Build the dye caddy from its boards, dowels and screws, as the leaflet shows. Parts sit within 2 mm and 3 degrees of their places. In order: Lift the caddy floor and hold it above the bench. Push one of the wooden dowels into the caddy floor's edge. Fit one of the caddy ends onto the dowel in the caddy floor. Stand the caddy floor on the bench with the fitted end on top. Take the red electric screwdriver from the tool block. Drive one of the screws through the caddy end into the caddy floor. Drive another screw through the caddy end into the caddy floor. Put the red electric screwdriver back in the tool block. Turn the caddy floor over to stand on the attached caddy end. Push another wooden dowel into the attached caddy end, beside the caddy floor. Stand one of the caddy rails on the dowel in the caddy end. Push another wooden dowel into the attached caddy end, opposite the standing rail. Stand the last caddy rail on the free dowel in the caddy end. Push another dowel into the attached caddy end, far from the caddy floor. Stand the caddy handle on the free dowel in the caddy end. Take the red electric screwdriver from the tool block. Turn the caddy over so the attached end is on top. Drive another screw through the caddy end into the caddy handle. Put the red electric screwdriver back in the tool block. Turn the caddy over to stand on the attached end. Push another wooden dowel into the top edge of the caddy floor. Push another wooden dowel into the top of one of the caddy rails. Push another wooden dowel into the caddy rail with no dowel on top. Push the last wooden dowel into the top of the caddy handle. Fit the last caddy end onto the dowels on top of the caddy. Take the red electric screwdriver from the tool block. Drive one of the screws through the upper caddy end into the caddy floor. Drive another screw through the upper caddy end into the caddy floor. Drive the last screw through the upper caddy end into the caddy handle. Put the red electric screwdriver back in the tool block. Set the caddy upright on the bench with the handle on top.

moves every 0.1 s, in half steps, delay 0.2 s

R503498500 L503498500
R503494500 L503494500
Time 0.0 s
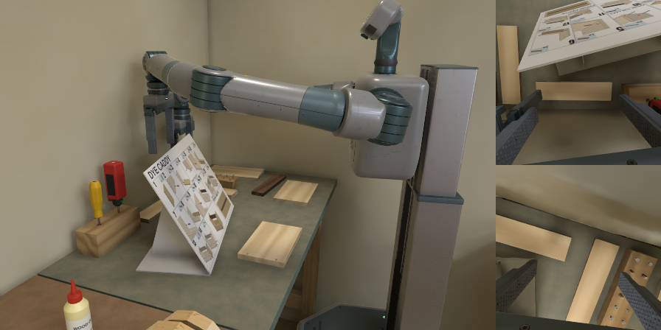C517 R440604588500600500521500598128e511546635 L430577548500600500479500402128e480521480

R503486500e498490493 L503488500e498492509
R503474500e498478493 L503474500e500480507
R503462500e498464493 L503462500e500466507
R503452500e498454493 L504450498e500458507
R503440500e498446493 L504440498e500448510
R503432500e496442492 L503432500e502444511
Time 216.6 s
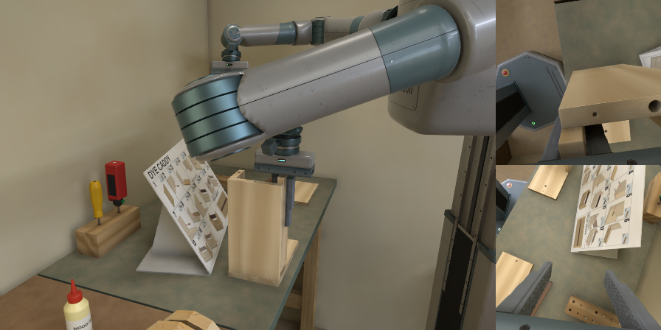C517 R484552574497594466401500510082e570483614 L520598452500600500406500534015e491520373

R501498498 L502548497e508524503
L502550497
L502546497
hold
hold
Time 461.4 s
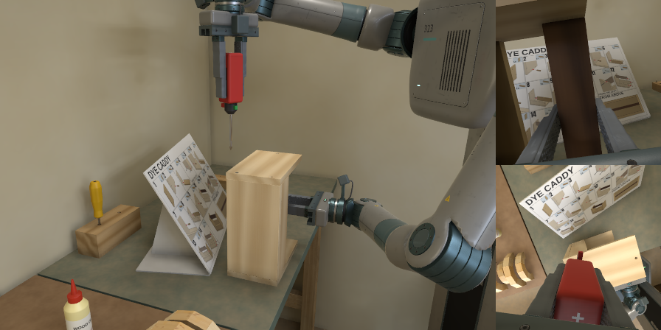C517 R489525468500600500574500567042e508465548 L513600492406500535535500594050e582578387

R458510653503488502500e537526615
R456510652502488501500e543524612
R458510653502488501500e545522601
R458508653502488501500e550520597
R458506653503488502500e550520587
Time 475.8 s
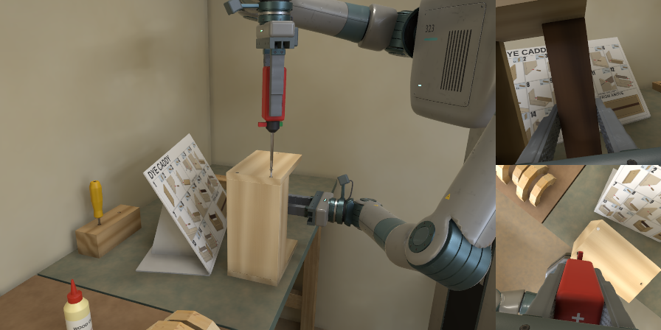C517 R513531445500600500483500599042e507467529 L513600492406500535535500594050e582578387

R502534501
R502536501
hold
hold
hold
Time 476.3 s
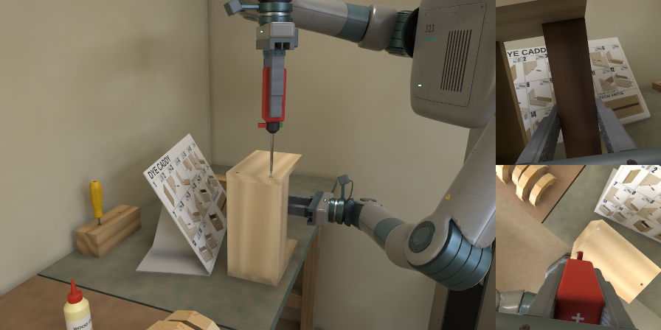C517 R513532445500600500483500599042e507467529 L513600492406500535535500594050e582578387

R502536501
hold
hold
R503536500
hold
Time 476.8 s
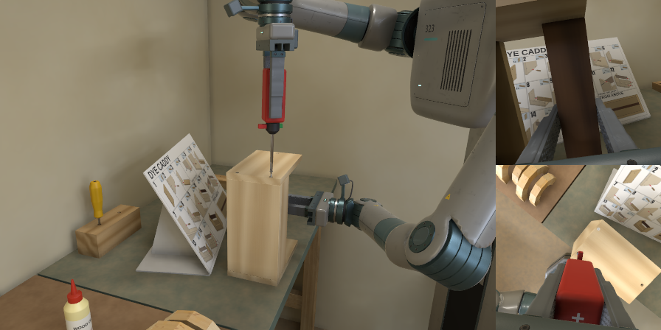C517 R513532445500600500483500599042e506467529 L513600492406500535535500594050e582578387

hold
R502536501
hold
R502536501
hold
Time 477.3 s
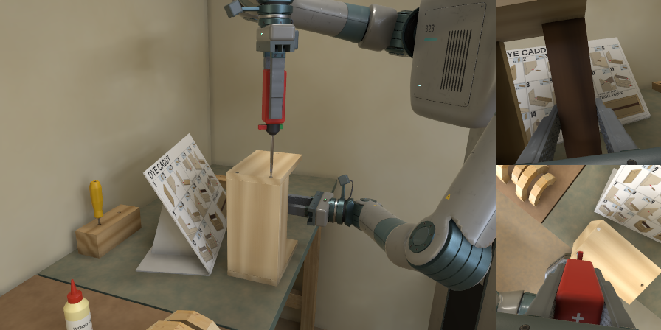C517 R513533445500600500483500598042e506467529 L513600492406500535535500594050e582578387

hold
R502536501
hold
R502536501
hold
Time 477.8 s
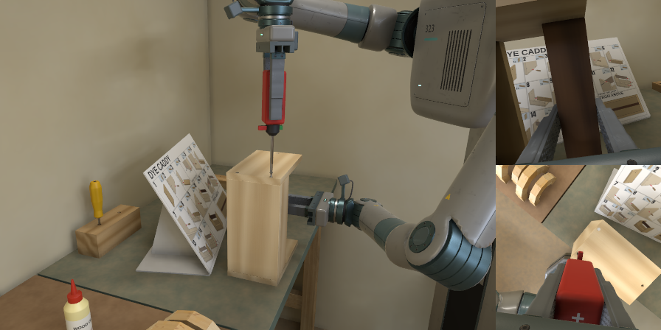C517 R513533445500600500482500598042e506468529 L513600492406500535535500594050e582578387

R503536500
R503536500
R503536500
R502536501
R502538501
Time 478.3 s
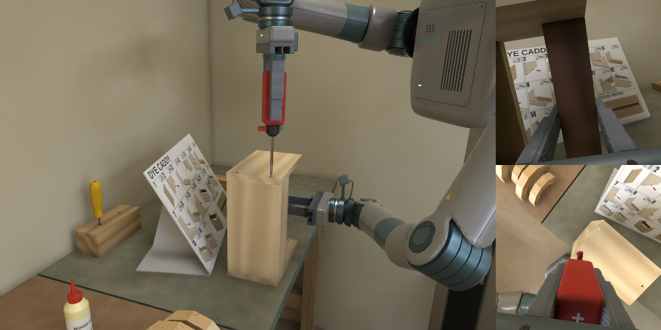C517 R513534445500600500482500598042e506468529 L513600492406500535535500594050e582578387

hold
hold
hold
hold
R502538501
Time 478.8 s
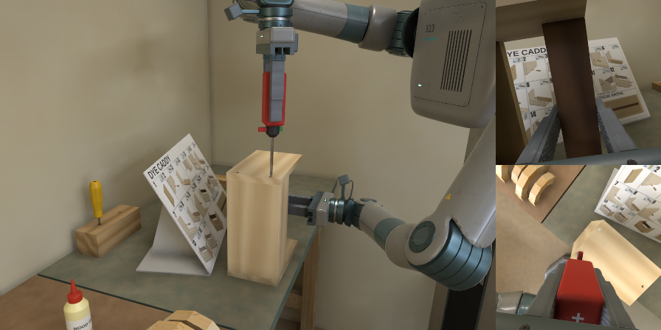C517 R513534445500600500482500598042e506468529 L513600492406500535535500594050e582578387

hold
hold
hold
R502538501
hold
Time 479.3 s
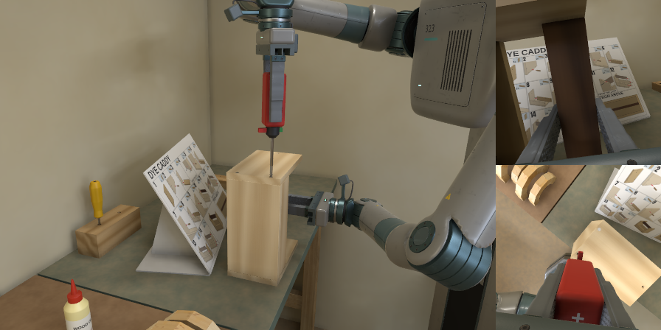C517 R513534445500600500482500598042e506469529 L513600492406500535535500594050e582578387

hold
hold
R502538501
hold
hold
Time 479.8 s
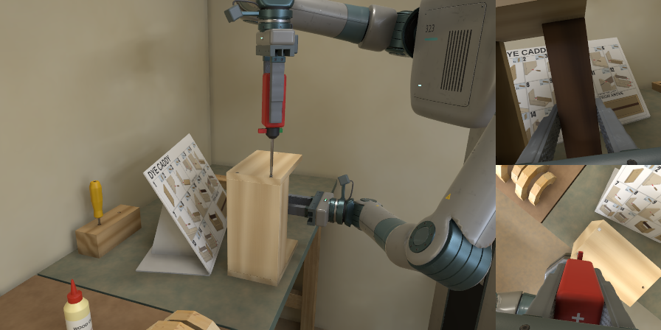C517 R513535445500600500482500598042e506469529 L513600492406500535535500594050e582578387

hold
hold
R502536501
R502538501
hold
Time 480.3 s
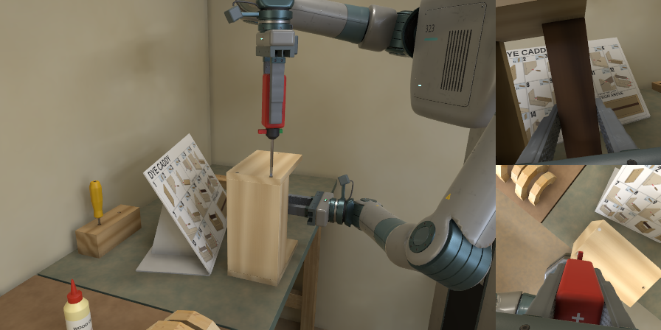C517 R513535445500600500482500598042e506469529 L513600492406500535535500594050e582578387

hold
hold
hold
R502538501
hold
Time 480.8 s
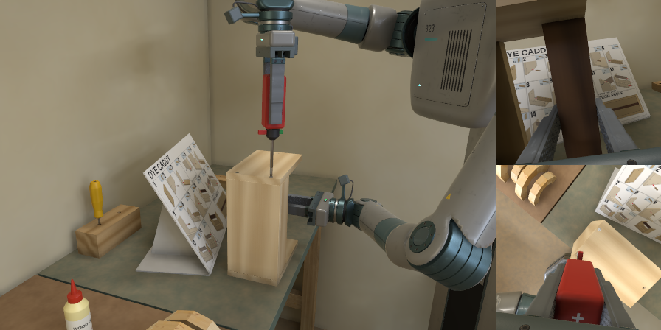C517 R513535445500600500482500598042e506469529 L513600492406500535535500594050e582578387

hold
hold
R502538501
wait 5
R502524501
R500508500
R500482500500506497500
R499456502500508497500
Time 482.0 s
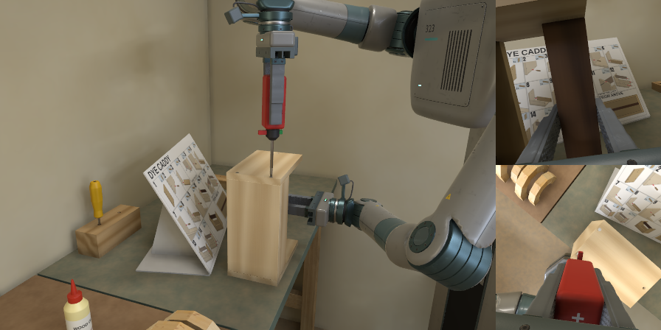C517 R513535445500600500482500598042e506469529 L513600492406500535535500594050e582578387

R498438509
R498434523499504502500
R487450550500508503500
R475466581500512503500
R461478613502514501500e510496610
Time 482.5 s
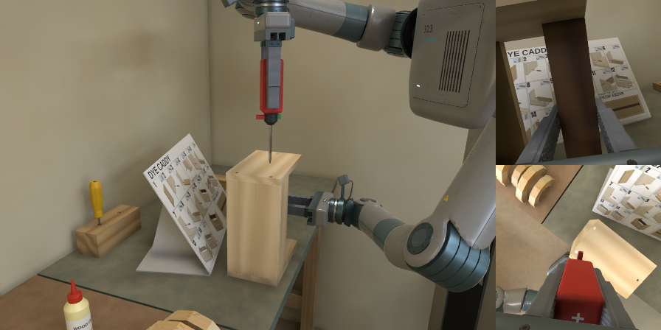C517 R511526447501600500486500599042e507465531 L512600492406500535535500594050e582578388

R454484635500514500500e517502628
R450496647502514501500e524510635
R450510650502512501500e529522634
R451528646502512501500e534530628
R451538643502512501500
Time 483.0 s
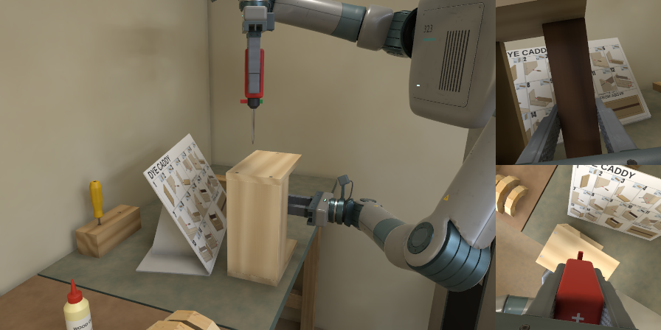C517 R502523474500600500496500600042e510464554 L512600492406500534534500594050e582578387

R450544640502512501500
R452544641502510501500
R452544641502510501500
R452542641502510504500e555532594
R451540643502510504500
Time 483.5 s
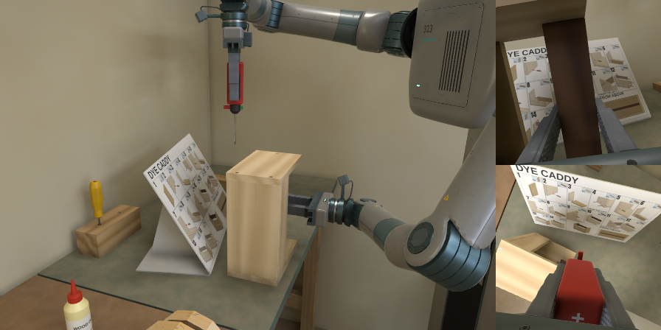C517 R490532506500600500505500600042e519472582 L512600492406500534534500594050e582578387

R451538643502510504500
R452538641502510501500
R450540640502510501500
R449540642502510501500e546520549
R451540643500510503500
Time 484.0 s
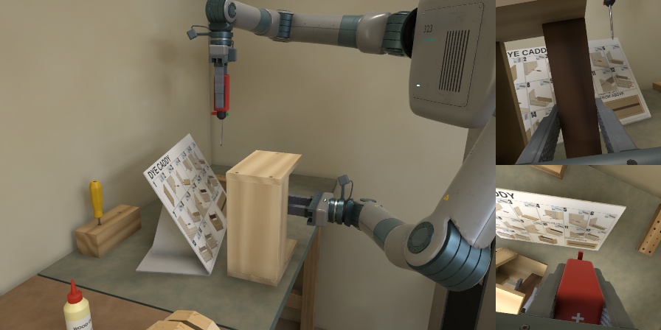C517 R479542538499600500512500599042e532479602 L512600492406500534534500594050e582578387

R451540643502510504500
R452540641502510504500
R450542640502510504500
R450542640500510503500e512516511
R450544640500510503500e500514503
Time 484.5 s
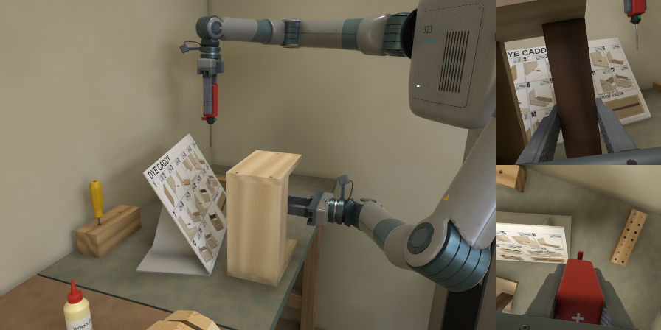C517 R467552569498600501520500598042e542484612 L512600492406500534534500594050e582578387

R450548637502512504500e492514494
R451554636502512504500
R451558633502512504500
R451566628502512504500
R455574621502514504500
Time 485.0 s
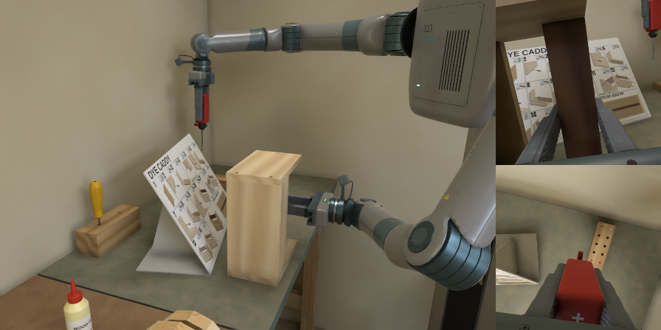C517 R456564601497600500528501596042e543488613 L512600492406500534534500594050e582578387

R464582598502512504500
R473582572503510502500
R482566541503506502500
R488546519
R495522504
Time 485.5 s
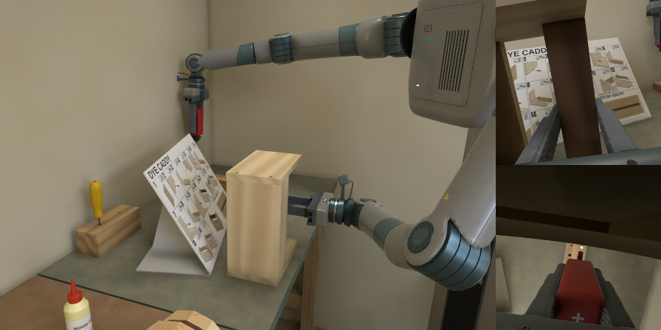C517 R448581624496600501536501593042e534498604 L512600492406500534534500594050e582578387

hold
hold
hold
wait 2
R505494494
R506492492
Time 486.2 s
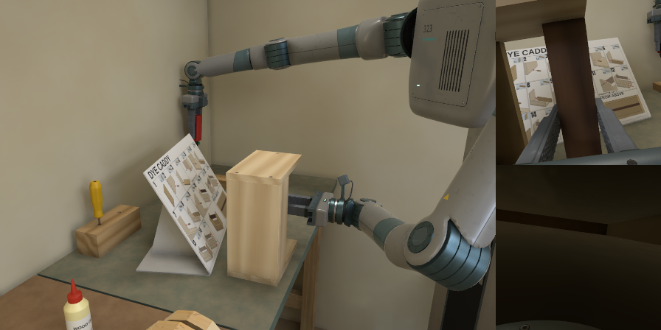C517 R446586626495600502537500593042e530502599 L512600492406500534534500594050e582578387

hold
hold
hold
R504504495
R502514497
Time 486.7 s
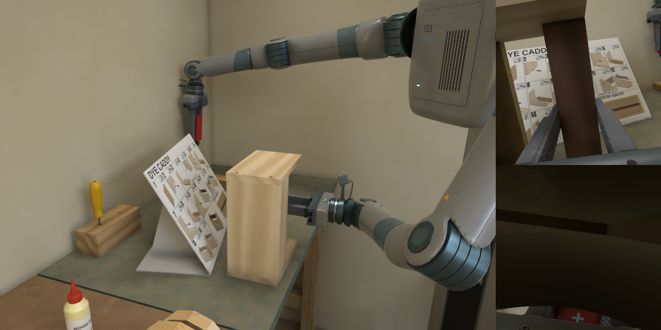C517 R447586626495600502537500593042e530502599 L512600492406500534534500594050e582578387

R502522497
R504522498
R505520496502498501500
R505512496
R505506496
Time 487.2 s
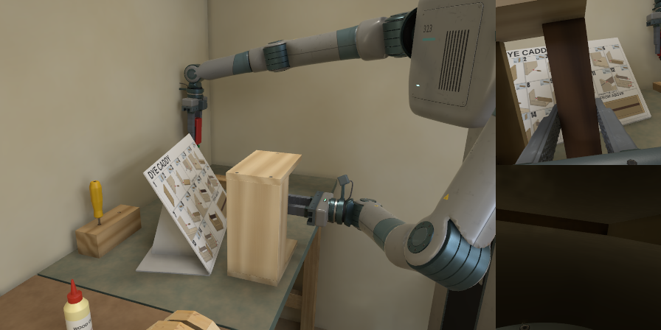C517 R446590626495600502537500593042e529505597 L512600492406500534534500594050e582578387

hold
hold
hold
hold
R505482496
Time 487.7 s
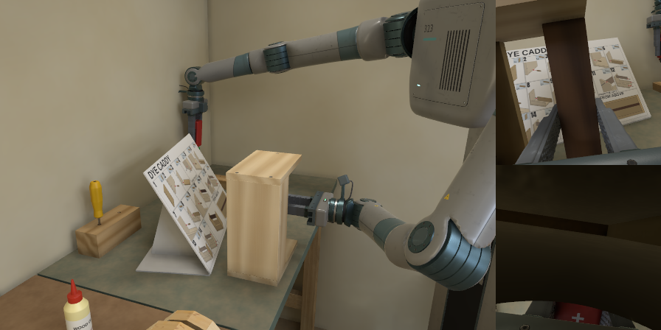C517 R446592625495600502536500593042e529506597 L512600492406500534534500594050e582578387

R505462496
R504434498e505462516
R504416498e502454514
R507418498
R505434496
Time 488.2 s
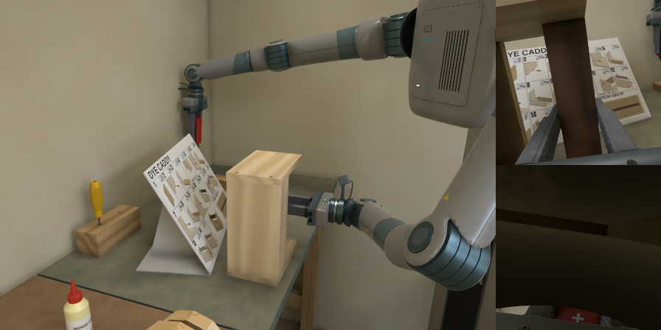C517 R446588625495600502536500593042e530503599 L513600492406500534534500594050e582578387

R507460498
hold
hold
hold
hold
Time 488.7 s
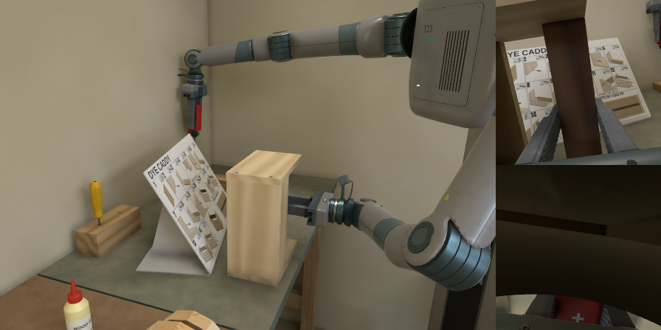C517 R446576625495600502536500593042e532496603 L512600492406500534534500594050e582578387

hold
R504494498
R503494500
hold
R504494498
